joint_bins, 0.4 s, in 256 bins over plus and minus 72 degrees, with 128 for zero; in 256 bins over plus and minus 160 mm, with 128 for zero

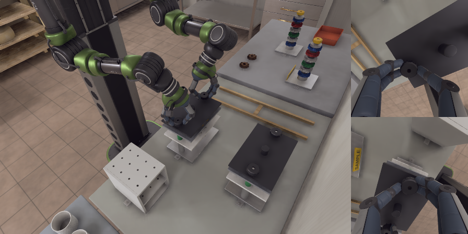R joints -11 -3 103 14 -63 159, 497 -117 208, -1 1 -100, -87 -49 1, 27, tips 0 -24 144, 12 20 146, -12 21 146. L joints -14 12 86 39 -106 79, 494 52 208, 2 -1 -100, -54 -84 -1, 27, tips 0 23 144, 12 -21 146, -12 -21 146. Torso joints 825. Base. Camera 870 -501 800, -48 48 -73, 77 63 -9

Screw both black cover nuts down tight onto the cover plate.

137 134 121 167 102 58 65 128 122 129 128 133 129 128 133 129 129 117 143 128 164 178 67 128 134 129 128 123 129 128 123 129 128 128 128 128
